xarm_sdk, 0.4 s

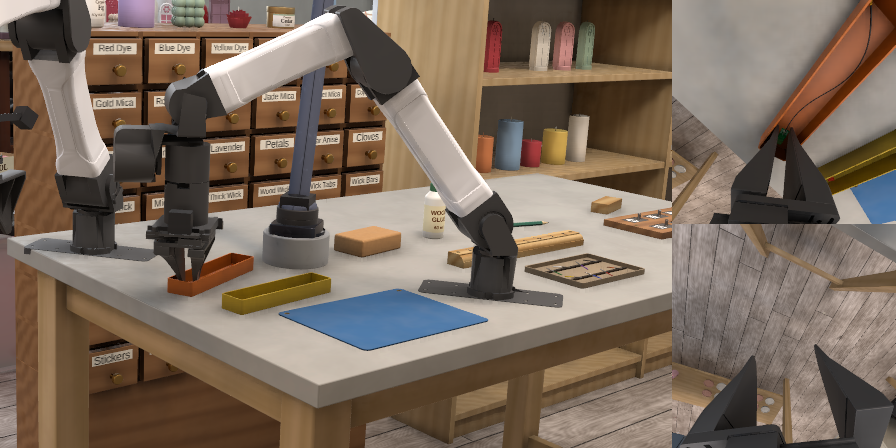R 400 -296 115, -4 0 -100, 3 100 0, 75. L 205 -95 14, 0 0 -100, -17 98 0, 14. Camera 1592 392 432, -95 -20 -22, -22 98 5
right.set_servo_cartesian([399.6, -295.9, 115.4, 179.8, -2.4, 178.2])
right.set_gripper_position(850)
left.set_servo_cartesian([205.3, -94.8, 13.9, -179.8, 0.1, -170.0])
left.set_gripper_position(158)

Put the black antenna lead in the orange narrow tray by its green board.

right.set_servo_cartesian([399.5, -295.8, 115.4, 179.8, -2.4, 178.2])
left.set_servo_cartesian([205.4, -94.9, 24.4, -180.1, 0.0, -170.0])
